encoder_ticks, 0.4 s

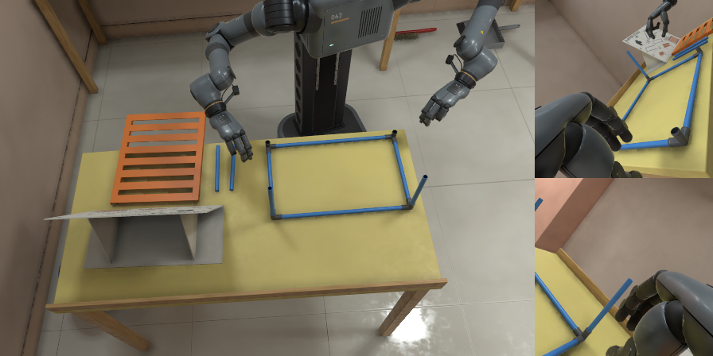R joints -40 36 48 139 84 -51 -22, 393 -455 941, 50 10 -86, 84 18 51, 29, tips 17 24 124, 26 70 125, 6 69 124, -13 40 67. L joints -8 82 -5 140 107 -31 -36, 425 146 881, 18 -38 -91, -38 82 -42, 35, tips 17 -21 123, 26 -72 124, 6 -72 125, -13 -40 67. Torso joints 568. Base. Camera 1135 -541 2051, -50 10 -86, 30 95 -6
1588,2455,2591,3633,3007,1471,1803,29,17,24,124,26,70,125,6,69,124,-13,40,67,1955,2984,1990,3642,3264,1701,1634,35,17,-21,123,26,-72,124,6,-72,125,-13,-40,67,568,0,0,2048

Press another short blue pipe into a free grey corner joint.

1630,2462,2650,3505,3259,1326,1552,29,17,24,124,26,70,125,6,69,124,-13,39,67,1956,2984,1990,3642,3263,1701,1634,35,17,-21,123,26,-72,124,6,-72,125,-13,-41,66,568,0,0,2048
